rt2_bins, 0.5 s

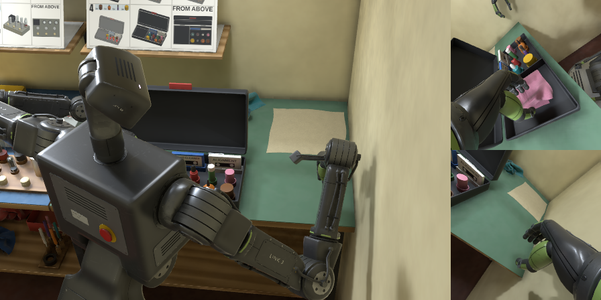R 472 -285 941, 1 0 -100, 84 54 0, 49, tips 14 15 125, 21 79 125, 4 79 126, -12 80 122, -28 82 110. L 281 270 888, 0 -1 -100, -46 89 -1, 44, tips 15 -17 124, 21 -77 125, 4 -76 126, -13 -77 122, -28 -79 109. Base. Camera -544 -718 1953, 62 46 -63, 57 -82 -4

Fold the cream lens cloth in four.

0 128 128 128 128 128 128 124 128 128 128 128 128 128 128 128 128 128 128 128 128 128 128 127 125 162 128 128 128 123 128 129 128 128 126 128 128 127 128 129 126 128 128 128 128 128 128 128
